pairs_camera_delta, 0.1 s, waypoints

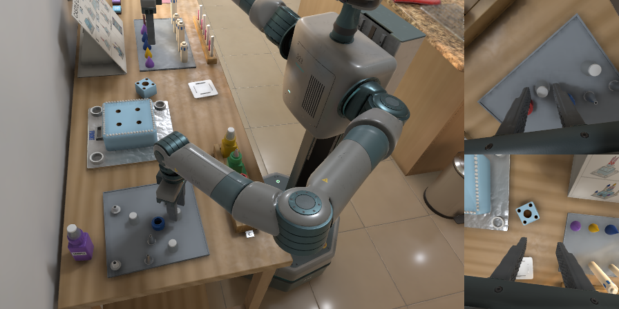R -292 -429 1262, -9 65 75, -20 -75 63, 56. L -158 157 1002, -8 65 76, -28 71 -64, 43. Base. Camera 1767, 9 -65 -75

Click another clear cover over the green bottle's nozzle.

R: position x=+0 y=+0 z=+0 | L: position x=-1 y=+10 z=+12 rotation rx=-0.2 ry=+0.4 rz=+0.3 | base forward=+0 left=+1 turn_left=+0.0
